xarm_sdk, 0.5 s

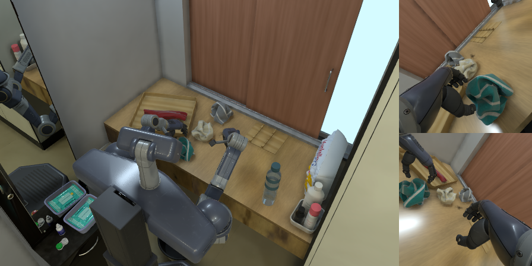R 581 59 969, 15 14 -98, 72 66 21, 50, tips 15 15 124, 21 80 125, 4 80 125, -12 80 122, -27 82 109. L 537 325 888, 14 -4 -99, -95 27 -15, 60, tips 15 -9 124, 21 -84 126, 4 -84 125, -13 -85 121, -27 -86 109. Base. Camera -410 -548 2235, 55 43 -72, 60 -80 -1
right.set_servo_cartesian([581.1, 58.6, 968.6, 167.8, -0.1, 132.7])
right.set_gripper_position(438)
right.move_thumb(15.1, 15.0, 124.0)
right.move_index(21.0, 79.5, 125.4)
right.move_middle(4.3, 79.5, 125.2)
right.move_ring(-12.1, 79.6, 121.6)
right.move_little(-27.3, 81.9, 109.0)
left.set_servo_cartesian([536.7, 324.7, 888.4, -171.6, -0.2, -105.7])
left.set_gripper_position(531)
left.move_thumb(15.2, -9.4, 124.1)
left.move_index(21.0, -84.3, 125.7)
left.move_middle(3.8, -84.5, 125.4)
left.move_ring(-12.6, -85.0, 121.3)
left.move_little(-27.2, -86.5, 108.9)
base.move(0.0, 0.0, 0.0)

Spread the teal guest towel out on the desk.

right.set_servo_cartesian([581.0, 58.5, 968.6, 167.8, -0.1, 132.7])
right.move_thumb(15.2, 14.7, 124.0)
right.move_index(21.0, 79.1, 125.5)
right.move_middle(4.3, 79.7, 125.3)
right.move_ring(-12.1, 80.2, 121.6)
left.set_servo_cartesian([535.9, 323.4, 860.2, -172.1, 0.0, -104.7])
left.set_gripper_position(532)
left.move_thumb(14.6, -9.1, 123.9)
left.move_index(21.2, -83.9, 125.6)
left.move_middle(3.8, -84.4, 125.6)
left.move_ring(-12.4, -85.1, 121.4)
left.move_little(-27.7, -86.2, 109.5)
base.move(-0.1, 0.2, 0.0)
